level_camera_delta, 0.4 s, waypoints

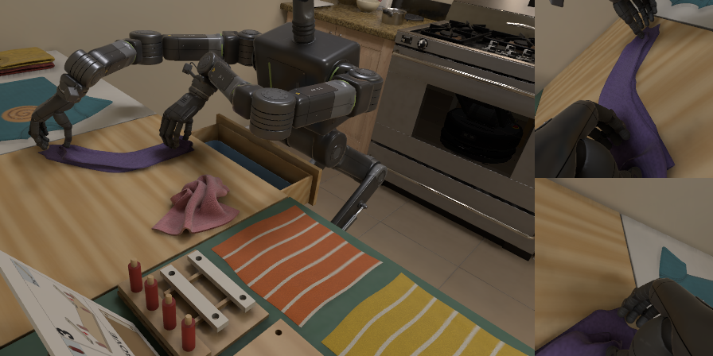R -511 561 971, 3 100 0, -98 3 -21, 39, tips 15 20 124, 21 73 126, 4 73 126, -13 74 122, -27 76 109. L -204 560 1043, -3 100 -3, 73 4 68, 36, tips 15 -21 124, 21 -72 125, 4 -73 125, -12 -73 122, -27 -75 109. Base. Camera 739, 5 54 84, 100 -9 0

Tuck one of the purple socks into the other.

R495514501500505500500t500500500i500500499m500501500r500500500l500500500 L499511500500500500501t500500500i500500500m500500500r500500500l500500500 B500500500
